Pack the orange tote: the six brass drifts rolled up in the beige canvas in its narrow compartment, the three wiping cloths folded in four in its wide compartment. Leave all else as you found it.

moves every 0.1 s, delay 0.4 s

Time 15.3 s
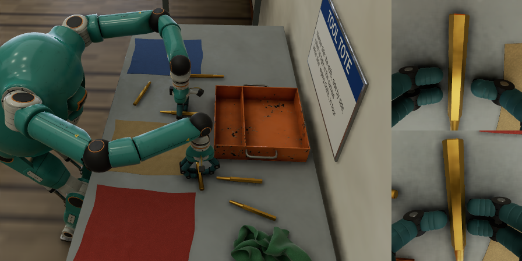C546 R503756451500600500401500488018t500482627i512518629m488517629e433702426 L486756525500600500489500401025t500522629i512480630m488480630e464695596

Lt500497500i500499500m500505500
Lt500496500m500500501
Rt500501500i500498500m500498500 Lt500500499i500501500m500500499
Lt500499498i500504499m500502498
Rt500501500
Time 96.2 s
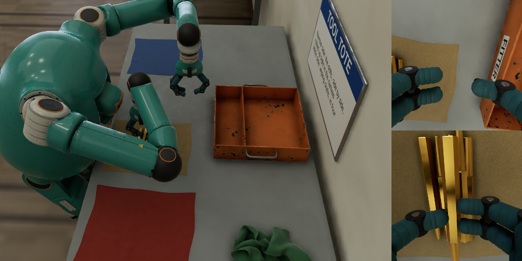C546 R456743484500600500600500494008t500483629i512509631m488508631e479696413 L494717511500600500600500505028t500524630i512478631m488478631e482670584

hold
R500501500
hold
hold
R500501500500499500500
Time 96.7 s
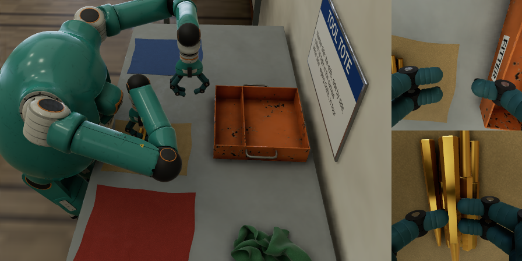C546 R455746485500600500600500496008t500483629i512509631m488508631e478698414 L494717511500600500600500505028t500524630i512478631m488478631e482670584

R500502500
R500503500500499500500
R500502500
R500501500
hold
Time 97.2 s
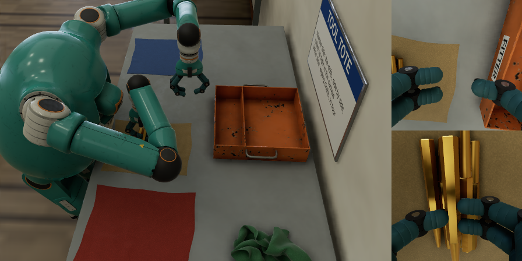C546 R455747485500600500600500497008t500483629i512509631m488508631e478698414 L494717511500600500600500505028t500524630i512478631m488478631e482670584

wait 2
R500500500t500505497i500497498m500497499
Rt500500501i500499500m500499500
Rt500498500i500502500m500502500
Rt500497500i500503500m500503500
Rt500496499i500505500m500505500
Rt500494500i500511500m500511500
